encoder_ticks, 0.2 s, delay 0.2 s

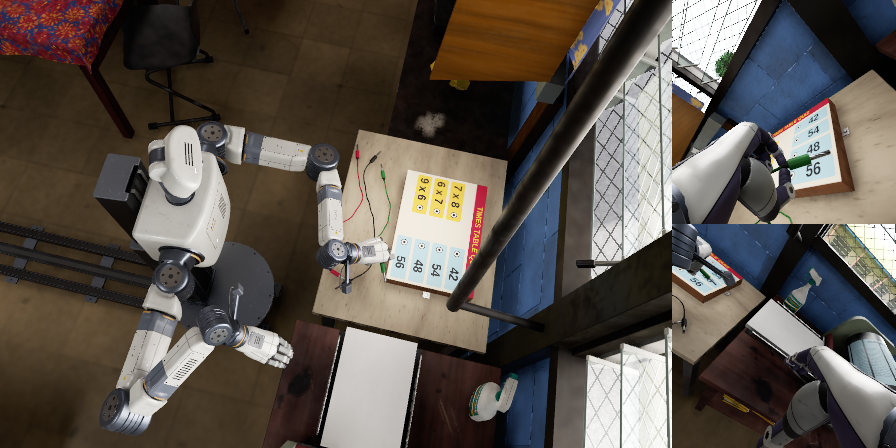R joints 84 96 -43 139 -87 92 -131, 349 -350 292, 0 0 -100, 100 -10 0, 96, tips 15 -12 123, 21 106 124, 4 106 125, -13 107 122, -28 104 102. L joints 80 5 -81 86 20 -105 81, 638 -14 160, 30 25 -92, -90 -24 -36, 0, tips 17 -36 106, 19 -53 107, 7 -44 65, -10 -41 58, -22 -41 52. Torso joints 624. Base. Camera 525 -576 1682, -3 40 -92, 99 14 3
3004,3139,1557,3627,1062,3096,557,96,15,-12,123,21,106,124,4,106,125,-13,107,122,-28,104,102,2961,2106,1121,3032,2279,849,2964,0,17,-36,106,19,-53,107,7,-44,65,-10,-41,58,-22,-41,52,624,0,0,2048

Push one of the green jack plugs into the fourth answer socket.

3004,3139,1557,3627,1062,3096,557,96,15,-12,123,21,106,124,4,106,125,-13,107,122,-28,104,102,3004,2168,1066,3062,2279,943,2797,0,18,-39,104,19,-50,106,7,-44,66,-10,-41,58,-21,-41,53,624,0,0,2048
